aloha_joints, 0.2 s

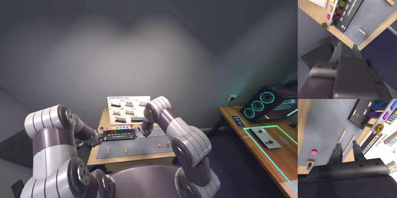R joints -29 33 40 95 5 -8 71, 426 9 149, 31 15 -94, 69 65 33, 34. L joints 25 1 59 106 0 -7 -93, 365 329 211, 31 14 -94, -87 -35 -35, 34. Torso joints 897. Base. Camera 23 -6 927, 72 -6 -70, -9 -100 0
[0.429, 0.025, 1.036, 1.842, 0.008, -0.117, -1.626, 0.36, -0.502, 0.571, 0.704, 1.658, 0.088, -0.146, 1.243, 0.36, 0.897, 0.000, 0.000, 0.000]

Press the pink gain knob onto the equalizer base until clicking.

[0.435, -0.020, 1.062, 1.894, 0.029, -0.173, -1.596, 0.36, -0.471, 0.545, 0.784, 1.793, 0.189, -0.374, 0.901, 0.36, 0.897, 0.000, 0.000, 0.000]
